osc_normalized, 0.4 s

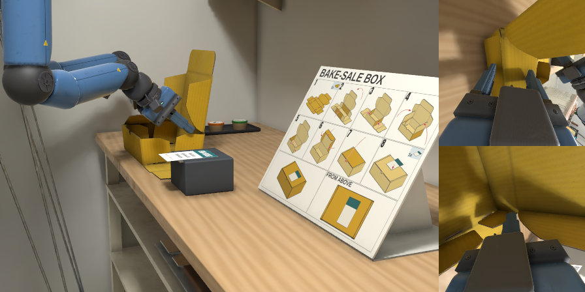R 461 -52 950, 75 -5 -66, 66 -4 75, 0. L 433 176 951, 23 -67 -71, -28 -74 61, 67. Base. Camera -77 -1403 1196, 41 89 -20, 91 -42 -1

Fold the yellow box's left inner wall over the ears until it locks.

[-0.039, 0.011, -0.016, 0.004, -0.003, -0.003, 1.00, 0.000, 0.000, 0.000, 0.000, 0.000, 0.000, -0.42, 0.000, 0.000, 0.000]
